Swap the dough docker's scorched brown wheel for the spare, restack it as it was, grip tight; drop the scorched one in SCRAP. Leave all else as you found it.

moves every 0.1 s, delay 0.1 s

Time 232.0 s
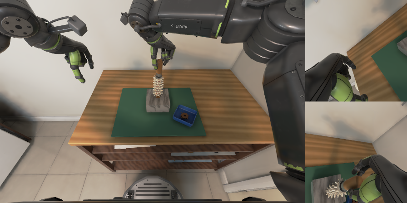C549 R507566363501600500559500581035t514521624i524571625m506571625r490540559l478541553e557515305 L439558337500600500501500400047t515496623i515411624m506456574r490459566l478461560e379538276 E500549

R501499499500445501500t501501500r500500503l500500503
R501500499500445500500i499500500r500500502l500500503
R501499499500446500500t501505500i499495500m501495500r500500504l500499503
R501499499500449501500
R501499500500453501500t500505500i500495500m500495500
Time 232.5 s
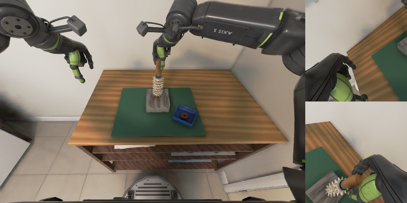C549 R507566363501600500461501592030t515524624i523569626m506569625r490540565l478539559e582522303 L438558337500600500501500400047t515496623i515411624m506456574r490459566l478461560e378539276 E500549

R501499500500469501500t500504500i500496500m500496500
R501499500500490501500t500503499i500498499m500498499
R501500499500513500500t500508498i499496499m500497499r500501498l501501498
R501500498500533500500t501513496i499493498m500495498r500500497
R500499498500545500500r500500497l501501497
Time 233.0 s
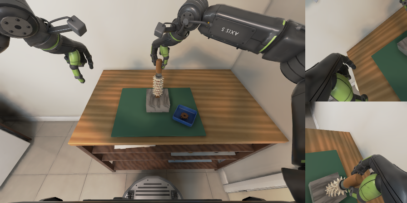C549 R507566363500600500443500582023t514527624i523566625m506565625r490540565l479539558e586528303 L438558337500600500501500400047t515496623i515411624m506456574r490459566l478461560e378538276 E500549

R500499499500551500500t502509498r500500497
R500499499500555500500t502509498r500500497l500500498
R500499500500556500500t503511497i499493498m499495498r500500497l500500498
R501499500500556500500t503513497i499492498m499494498r500500497l500500498
R501499499500556500500i499493498m500495498r500500497l500501498
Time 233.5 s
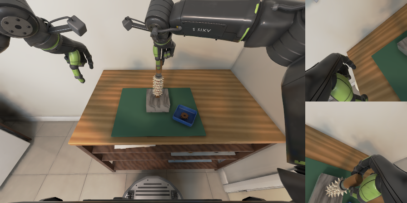C549 R507567363500600500536500593022t514528624i524565625m506564625r491540560l479540555e570517305 L438558338500600500501500400047t515496623i515411624m506456574r490459566l478461560e378539276 E500549

R501499499500555500500l500501498
R501498499500554500500t504514497r499501498l500501498e444516506
R501498499499547500500t503509498i499496499m500497499r500501499l500500499
R501499499499525500500t501502500i500499500m500499500r500500501l500500501
R501499499500499500500t500499500i500502500m500501500
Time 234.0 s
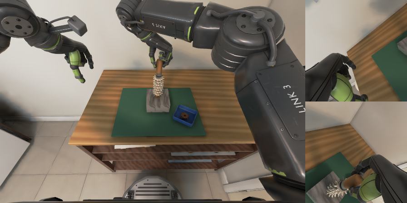C549 R507566363500600500596500527022t513527624i524565625m506564625r490541557l478541552e543521307 L439558338500600500501500400047t515496623i515411624m506456574r490459566l478461560e379538276 E500549

R502499499500473500500t501497500i500504500m500503500
R502499499500455500500t501496500i500505500m500505500e542480495
R502499498499447500500
R501499498499445500500
R500500499500445501500m500502500r500500501l500499501
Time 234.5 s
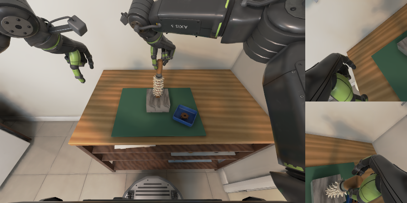C549 R507566363501600500559500581032t514522624i524571625m506569625r490540559l478541553e557515305 L439558337500600500501500400047t515496623i515411624m506456574r490459566l478461560e379538276 E500549

R500499499500445501500r500500502
R501499499499445500500l501498503
R501499499500445500500t501506500i500495500m500496500r500500506l501499506
R501499499500449501500
R502499499500453501500t501505500i500495500m500496500l500500503
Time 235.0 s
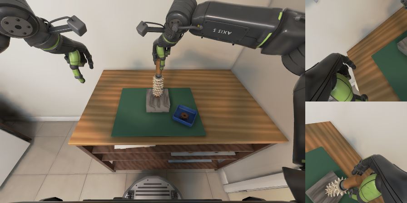C549 R506566363501600500461501592028t514525624i524568625m506568625r490540564l479539558e582522303 L438558337500600500501500400047t515496623i515411624m506456574r490459566l478461560e378538276 E500549

R501499500500469501500i500499500m500499500
R501499500500490501500t500507498i499497499m500498499r500500499l500500498
R500499499500513500500t501513496i499494498m500496498r500500497
R501499498500533500500t501513496i499493498m500495498l501500497
R501499498500545500500i499492498m500494498r500500497
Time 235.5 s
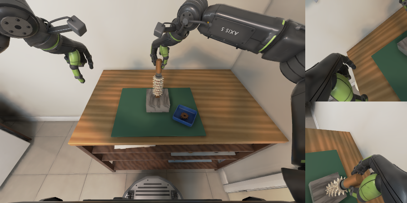C549 R507566363500600500443501582022t514529624i524566625m507566624r490540564l479539558e586528303 L438558337500600500501500400047t515496623i515411624m506456574r490459566l478461560e378539276 E500549

R500499499500551500500t502508498i499494499m500496499r500500497l501501497
R500499500500555500500t502509498
R501499500500556500500t502511498m499496499r500500497l500500498
R501499499500556500500t502513497i499493498m499495499l500500498
R501499499500556500500r499501497l500500498
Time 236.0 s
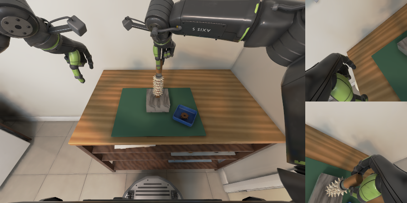C549 R507566363500600500536500593022t514528624i524566625m506565624r491540559l479540554e570517305 L438558338500600500501500400047t515496623i515411624m506456574r490459566l478461560e378538276 E500549

R501499499500556500500l500501498
R501499499500554500500e444516506
R501499499500547500500
R502499498500527500500t504514496r500501499l500501499
R502499498
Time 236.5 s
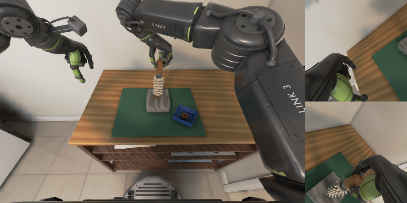C549 R507566363500600501596500527022t513528624i524565625m506565625r490541557l479541552e543521307 L439558337500600500501500400047t515496623i515411624m506456574r490459566l478461560e379538276 E500549

Rt504513497i499494498m500496498r500502499
Rt503509498i499496499m500498499
hold
Rt502506498i500497499
R501499499499499500500t500501500i500499500m500499500
R501499499499491500500t500499500i500501500m500501500r500499500
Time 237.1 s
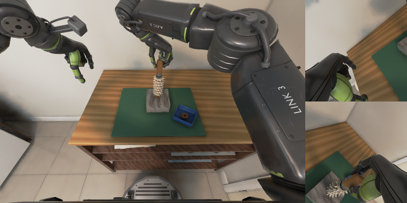C549 R507566363500600500597500525023t514528624i524566625m506565625r490543556l478542551e541522307 L439558337500600500501500400047t515496623i515411624m506456574r490459566l478461560e379538276 E500549

R501499499500472500500t500497500i500503500m500503500
R502499499501455501500t500495500i500505500m500506500r500499501l500500501e544479496
R502499498500447501500t500495500m500505500r500500503
R502499498499445500500t501497500r500499504l501498505e553498496
R501499499500445500500t501499500r500499507l500499503
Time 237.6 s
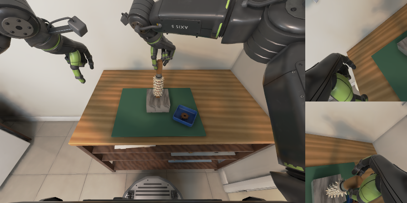C549 R507567363500600500559500581034t514522624i524571625m506571625r490542558l478541552e557516305 L439559337500600500501500400047t515496623i515411624m506456574r490459566l478461560e379538276 E500549

R500499499500445500500l501497504
R500499499500445500500r500500504l501498503
R501499499500446501500t500505500i500495500m501496500r500500503l501500504
R502499499500449501500
R502499500500453501500t500505500i500495500m500496500
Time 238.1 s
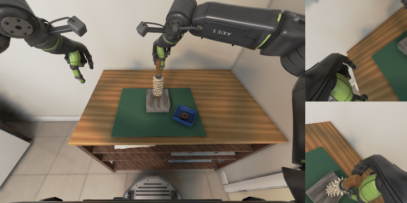C549 R507567363501600500461501592030t515524624i524569625m506569625r490540566l479539559e582523303 L438558337500600500501500400047t515496623i515411624m506456574r490459566l478461560e378539276 E500549

R501499500500469501500t500504500i500497500m500496500
R500499499500490501500t500501500i500499500m499500500
R500499498500513500500t500506499i499496499m500499500r500500498l500500499
R501499498500533500500t501511497i499494498m500497498r500500497l500500497
R501499498500545500500t502513496i499493498m500495498
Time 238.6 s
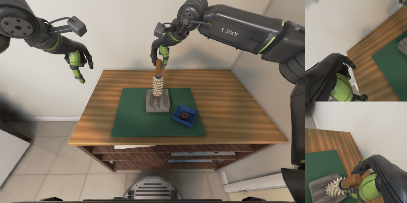C549 R507567363500600500443500582024t514527624i524566626m506566625r490541565l479539559e586529303 L438558337500600500501500400047t515496623i515411624m506456574r490459566l478461560e378539276 E500549

R500499499500551500500t503511497i499492498m500495499r500500497l501500497
R500499500500555500500t503512497i499491498m500495499r500500497
R500499500500556500500r500500497l500500498
R501499500500556500500t503513497r500500497l500500498
R501499499500556500500l500500498
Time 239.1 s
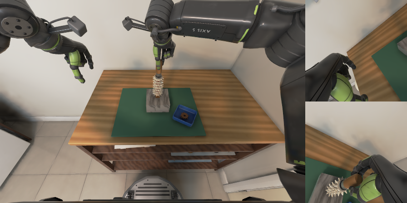C549 R507567363500600500536501593021t514528624i524565625m506564624r490540561l479540555e570518305 L438558338500600500501500400047t515496623i515411624m506456574r490459566l478461560e378539276 E500549

R501499499500555499500r500501497l500501498
R501499499500554500500
R501499499500547500500t503509498i499495499m500498499r500500499l500500499
R501499499499525500500t501502500i500499500m500499500r500499501l500499501
R502499499499499500500t501499500i500502500m500501500
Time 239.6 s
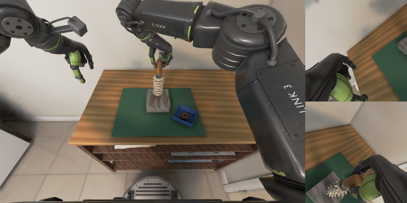C549 R507567363500600500596500527022t513528624i524565626m506565625r491541558l479540552e543520307 L439559338500600500501500400047t515496623i515411624m506456574r490459566l478461560e379539276 E500549

R502499499500473500500t501496500i500504500m500503500r500500501
R502499499500455500500t501495500i500507500m500506500r500500501l500500501e543482496
R502499498499447500500t501495500i500505500m500506500r500500502l500500502
R502499498499445500500t501497500l501499503
R500500498500445501500t501500500i499500500r500500502e553509497
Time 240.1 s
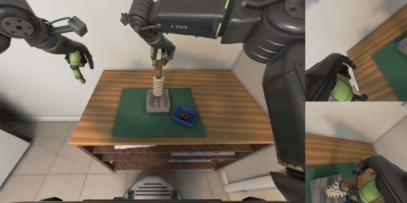C549 R507567363501600499558500581035t514521624i524572626m506571625r491540560l478539555e557516305 L439559337500600500501500400047t515496623i515411624m506456574r490459566l478461560e379538276 E500549

R500499499500445501500r500500502l501499502
R501499499500445500500l500500502
R501499499500446501500t500505500i500494500m500496501r499500504l500501503
R501499499500449501500
R501499500500453501500t500504500i500494500m500495500
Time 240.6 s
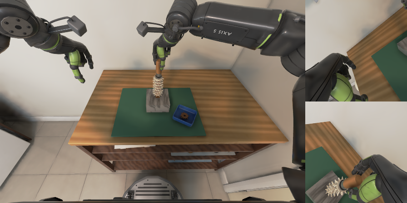C549 R507567363501600500461501592030t515524624i524568626m506570625r490540564l479539559e582523303 L438558337500600500501500400047t515496623i515411624m506456574r490459566l478461560e378539276 E500549

R501499500500469501500t500504500m500495500
R501500499500490501500t500501499i500498499m500499499
R501499498500513500500t500507499i499496499m500498499r500500499l500500499
R501499498500533500500t501512497i499493498m500496498r500500497l500500497
R500499499500545500500t502513497i499492498m500495498l501500497
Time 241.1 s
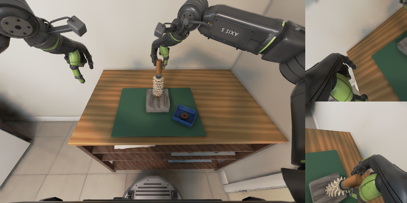C549 R507566363500600500443500582023t514527624i524566626m506565625r490540565l479539559e586529303 L438558337500600500501500400047t515496623i515411624m506456574r490459566l478461560e378539276 E500549

R500499499500551500500t503513497i499491498m500494498r500500497
R500499499500555500500r500500497l501501498
R501499500500556500500l500500498
R501499500500556500500r500500497l500500498e447487505
R501499499500556500500r500501497l500500498
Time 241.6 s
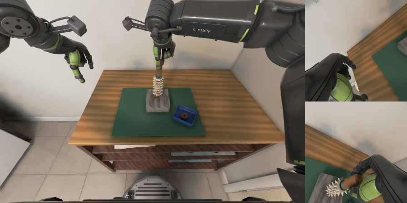C549 R507567363500600500536500593022t514527624i524564626m507564624r490540560l479540555e570518305 L438558338500600500501500400047t515496623i515411624m506456574r490459566l478461560e378539276 E500549

R501499499500555500500
R501499499500554500500r500501498l500501498e445518507
R501499499500547500500
R501499498499527500500t505512497m499496499r500501498l500501498
R501499498499509500500i499493498
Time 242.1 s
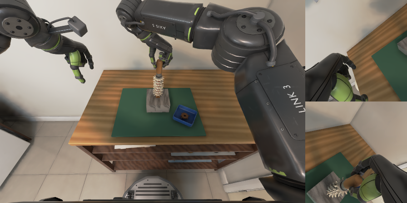C549 R507567363500600500596500527022t513527624i524564626m507564624r490541557l478541552e543521307 L439559337500600500501500400047t515496623i515411624m506456574r490459566l478461560e379539276 E500549

Rt505511497r500502499l500501499
Rt504508498i499495498m500498499
Rt502505499i499497499m500499500r500501500
R501499499500498500500t500501500i500499500m501500500r500499500
R501499499500490500500t499499500i500501500m500502500l500499500
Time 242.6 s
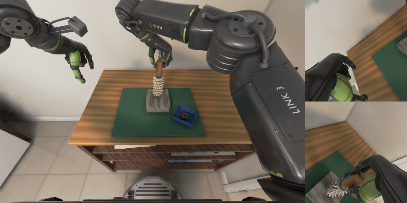C549 R507567363500600500597500524023t515527624i524565626m506564625r490543556l478542551e540522307 L439559337500600500501500400047t515496623i515411624m506456574r490459566l478461560e379539276 E500549

R502499500500472500500t500497500i500503500m500504500e527487498
R502499499500455500500t500494500i500508500m500506500r500499501l500499501e542479495
R502499498500447500500i500507500m500506500r500500504l500500503
R502499498500445501500t500498500i500503500r500499503l501499503
R501499498500445501500r500499506l501499505e553509497
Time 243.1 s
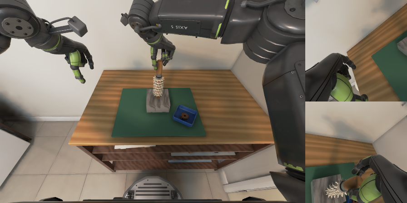C549 R507567363501600500558500581036t514521624i524573626m506571625r490541558l478541553e557516306 L439559337500600500501500400047t515496623i515411624m506456574r490459566l478461560e379539276 E500549

R500499499500445500500t501501500i499499500
R500499499500445500500l500500503
R501498499500446500500t500505500i500494499m500496500r500500504l501499503
R501499499500450501500t500505500
R501499500500453501500t500505500i500494500m500496500
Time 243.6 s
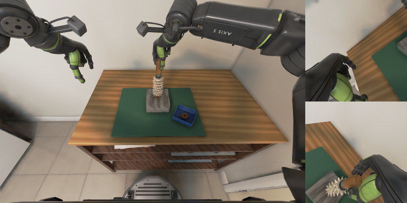C549 R507566363501600500461501592030t515524624i524568625m506570625r490540565l479539559e582523303 L438558337500600500501500400047t515496623i515411624m506456574r490459566l478461560e378539276 E500549

R501499500500468501500t500504500m500496500
R501500499500489500500t500501500i500501500m501500500
R501500498500514500500t500506499i499498499m500499500r500500498l500501499
R501499498500534500500t501510497i499495498m500497498r500500497l500500497
R500499498500545500500t501511497l501500497
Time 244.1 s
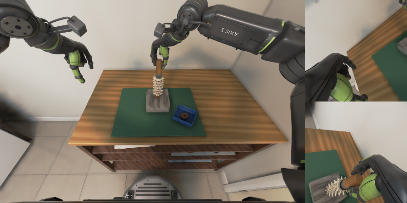C549 R507567363500600500443500582024t515528624i524567625m506567625r491540565l479539559e586529303 L438558337500600500501500400047t515496623i515411624m506456574r490459566l478461560e378539276 E500549

R500499499500551500500t502509498i499493499m500495499r500500497l501500497
R501498500500555500500t502510498r500500497
R501498500500556500500t502511497i499492498m500495499l500500498e453480504
R501499500500556500500t503513497r499500497l500500498
R501499499500556500500l500500498
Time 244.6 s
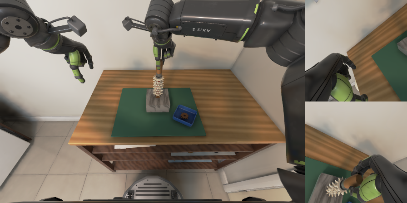C549 R507567363500600499536501593022t514528624i524565625m506565625r491540561l479539555e570517305 L438558337500600500501500400047t515496623i515411624m506456574r490459566l478461560e378539276 E500549

R501498499500555500500r500501497l500501498
R501498499500554500500e445517506
R501498498500546500500t502509498i499496499m500497499r500500499
R501499498500525500500t501502500i500499500m500499500r500499501l500499501
R501499498500500500500t500498500i500502500m500502500
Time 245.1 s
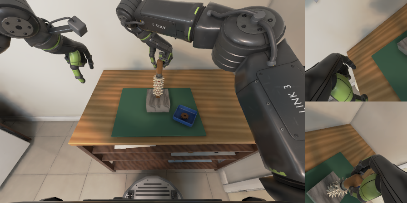C549 R507567363500600500596500528022t514528624i524565625m506565625r490540558l479540552e543521307 L439559337500600500501500400047t515496623i515411624m506456574r490459566l478461560e379538276 E500549

R502498499500473500500t500497500i500504500m500504500
R502499499500454500500t500495500i500505500m500506500r500500501l500500501e542480495
R502500498499447500500t501496500i500504500m500504500r500500502l500500503
R502499498499445500500t501497500r499501505
R501499499500445500500t501499500l501500503e554509497
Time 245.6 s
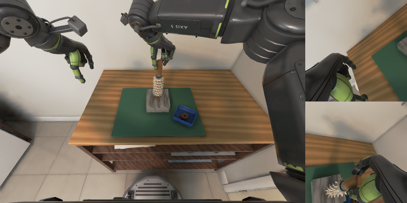C549 R507567363501600499559500581034t514522624i524571625m506571625r490539561l478539555e557515305 L439558337500600500501500400047t515496623i515411624m506456574r490459566l478461560e379538276 E500549

R500499499500445501500i500501500r500501503l500501503
R500500499500445501500r500500502l500500502
R501499499500446501500t500506500i500495500m500496500r500500502l500500502
R501499499500449500500
R501498500500453501500t500505500i500495500m500496500
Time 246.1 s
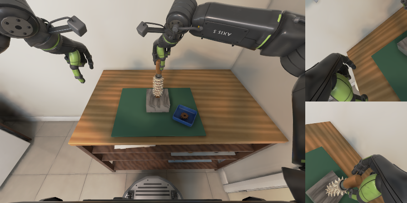C549 R507567363501600500461501592030t515524625i524569625m506569625r490540565l478539559e582523303 L438558337500600500501500400047t515496623i515411624m506456574r490459566l478461560e378539276 E500549

R501499500500469501500t500501500i500499500
R502499500500489501500t500505499i499497500
R501499499500513500500t501511498i499495499m500497499r500500497l501500497
R501499498500534500500t501510498
R500499498500545500500t501510497i499493498m500495498r500500497
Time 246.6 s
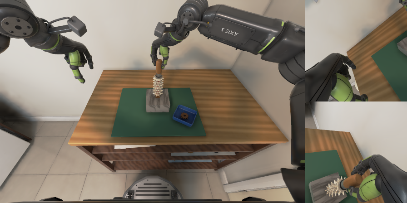C549 R507567363500600499443501582023t514528624i524566626m506566625r490540564l479539558e586529304 L438558337500600500501500400047t515496623i515411624m506456574r490459566l478461560e378539276 E500549

R500499499500551500500m500495499r500500497l501501498
R500499500500555500500t503511497i499492498l501501498e460475503
R501499500500556500500t503513497m499495499r500500497l500500498
R501499499500556500500t503515496i499492498m499495498r500500497l500500498
R501499499500556500500l500500498
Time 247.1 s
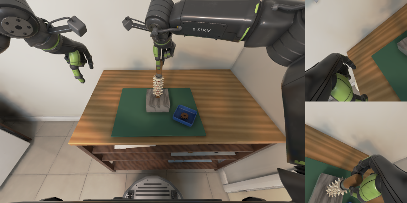C549 R507567363500600500536501593022t514528624i524565625m506565625r490540560l479540554e570517305 L438558338500600500501500400047t515496623i515411624m506456574r490459566l478461560e378539276 E500549

R501499499500555499500t504515496r500501497l500501498
R501498499500554500500l500501498e444517507
R501498499500547500500
R502499498500527500500
R502498498r500502499l500501499
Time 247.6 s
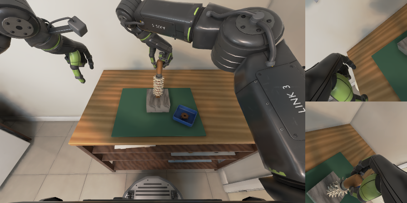C549 R507567363500600500596500527021t513528624i524565625m506565625r490541557l478541551e543521307 L439559337500600500501500400047t515496623i515411624m506456574r490459566l478461560e379539276 E500549

Rt504514497
Rt504510497i498494498m500497499
hold
hold
Rt503511498
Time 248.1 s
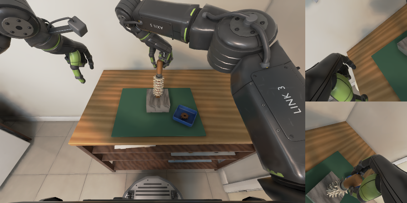C549 R507567363500600500597500524022t514528624i524566625m506565625r490543556l478542551e541522307 L439559337500600500501500400047t515496623i515411624m506456574r490459566l478461560e379538276 E500549

hold
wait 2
R502498499500499500500t502507498i499496499m500498499
R502498499500494500500t501501500i500499500m500499500
R502498499500476500500t500498500i500501500m500502500
R501498499500457500500t500497500i500504500m500504500e539480495
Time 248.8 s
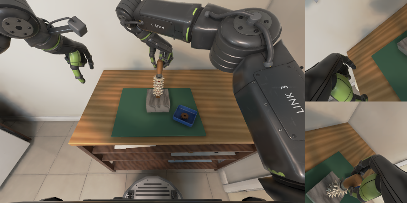C549 R507567363500600500595500532024t515527625i524566626m505565625r490543556l478542551e542522307 L439559337500600500501500400047t515496623i515411624m506456574r490459566l478461560e379539276 E500549

R502499498500448500500t499495500i500506500m500506500r500500501l500500501
R502500497499446500500t500495500i500504500r500498504l500498504
R501500498499445500500i500502500r500499503l501497504
R500499500500445501500t501499500r500498506l500499504
R500499500500445501500m501500500l500500503
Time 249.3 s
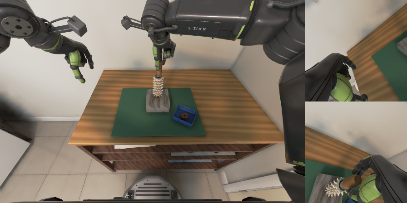C549 R507566363501600499525500597035t515521625i524572626m506572625r490541559l478539554e567516305 L439558337500600500501500400047t515496623i515411624m506456574r490459566l478461560e378538276 E500549

R501499499500445501500t500506500i500495500m501496501r500499506l501500505
R501499499500448501500m501490501
R501499499500452501500t500506500i500494500m500495500
R501500500500464501500t500505500i500494500m500495500
R501500500501483501500t500505499i500497499m500496499
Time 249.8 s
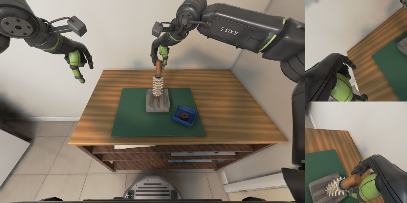C549 R507566363500600499435500576024t515526625i524567626m506565626r490540566l479539560e585527303 L438558337500600500501500400047t515496623i515411624m506456574r490459566l478461560e378539276 E500549

Rt501514496i499493498m499492497r500500498l500500498
R501499498500500500500t502524492i498489496m499490495r500500497
Rt502526491i498488496m499489495l501500497
R501499499500511500500i498485496m500488496r500500497
R501499498500529500500t502525491r500500497l501500498
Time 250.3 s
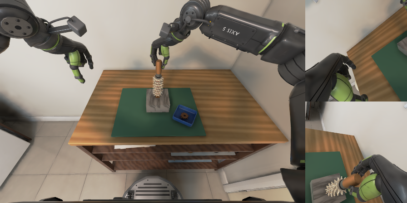C549 R507566363500600500431500572020t515529624i523566625m506562625r490540563l479539557e587530304 L438558337500600500501500400047t515496623i515411624m506456574r490459566l478461560e378539276 E500549

R500499498499542499500r500500497l500500498
R500499498499546500500m500489495r500500497l500500498
R500499499500547500500
R500499499500547500500t504524492i498487496r500500497l500500498
R500499499500547499500t504523492i498488496m499490496r499501498l500501498
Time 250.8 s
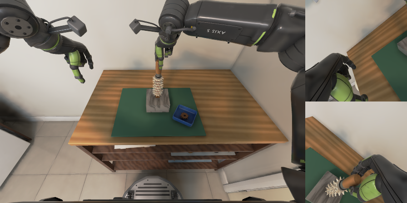C549 R507566363500600500502500600020t514528624i524565626m506561625r491540559l479540554e578520304 L438558337500600500501500400047t515496623i515411624m506456574r490459566l478461560e378539276 E500549

R501499499500547499500t504522493i498489496m499491496
R501499499500541500500t504521493r500501499l500501499
R501499499500528500500m500492497r500501499l500501499
R501499499500519500500t505523492i498488496m500491496r500501499
R502499499500516500500t505525491i498487496m500490496r500501499l500501499
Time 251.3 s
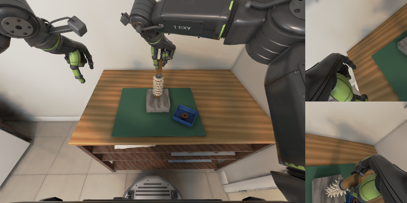C549 R507566363500600500566500575020t514528624i524565625m506561625r490541557l478541552e559516306 L439558337500600500501500400047t515496623i515411624m506456574r490459566l478461560e379539276 E500549

R502499499499516500500t505526491r500501499
R501499500499516500500r499502499
R500499500500522500500
R501499499500500500500
hold
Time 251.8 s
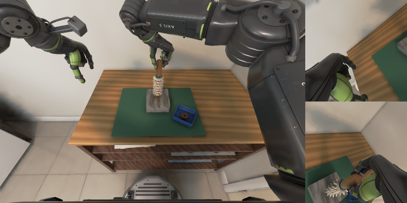C549 R507566363501600500586500552019t513528624i524565625m506561625r490543556l478542551e549518307 L439558338500600500501500400047t515496623i515411624m506456574r490459566l478461560e379539276 E500549

hold
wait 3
Rt505524492m500491496
R501499500t502512497i499494498m500496498
R501499501500498501500t500499500i500501500m500501500
R501499501500489501500t500498500i500502500m500502500
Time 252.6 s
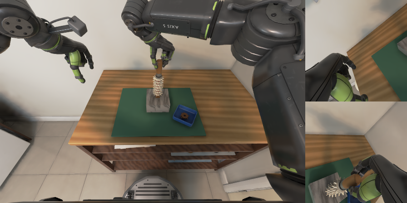C549 R507566363500600500580500560020t515528624i524565625m506561625r490543556l478542551e552517306 L439558338500600500501500400047t515496623i515411624m506456574r490459566l478461560e379539276 E500549

R501499500500481500500t500497500i500504500m500504500
R501499499500485500500t501493500i500508500m500511500r500498502l500499502
Ri500506500m500512500r500499504
Rt501496500m501507500r501497504l501498505
Rt500500499m501501500r500499506l501499503
